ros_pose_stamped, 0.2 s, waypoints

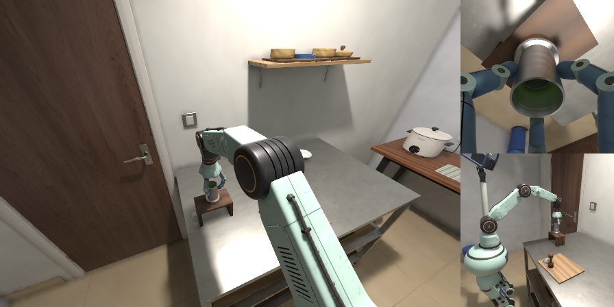R 600 143 185, -1 0 -100, -89 -46 1, 45, tips 0 -30 146, 27 16 146, -27 15 146. Base. Camera 56 189 733, 81 -20 -55, -24 -97 0
pose: {position: {x: 0.6001, y: 0.1430, z: 0.1852}, orientation: {x: 0.855, y: -0.519, z: -0.002, w: 0.003}}
gripper: {position: 0.0453}
thumb: {thumb_x: 0.0000, thumb_y: -0.0304, thumb_z: 0.1463}
index: {index_x: 0.0267, index_y: 0.0156, index_z: 0.1460}
middle: {middle_x: -0.0269, middle_y: 0.0149, middle_z: 0.1463}
base: {forward: 0.0000, left: 0.0000, turn_left: 0.000}

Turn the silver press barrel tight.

pose: {position: {x: 0.5997, y: 0.1430, z: 0.1860}, orientation: {x: 0.863, y: -0.505, z: -0.002, w: 0.003}}
gripper: {position: 0.0472}
thumb: {thumb_x: 0.0000, thumb_y: -0.0324, thumb_z: 0.1463}
index: {index_x: 0.0287, index_y: 0.0161, index_z: 0.1460}
middle: {middle_x: -0.0284, middle_y: 0.0165, middle_z: 0.1463}
base: {forward: -0.0003, left: -0.0001, turn_left: 0.000}
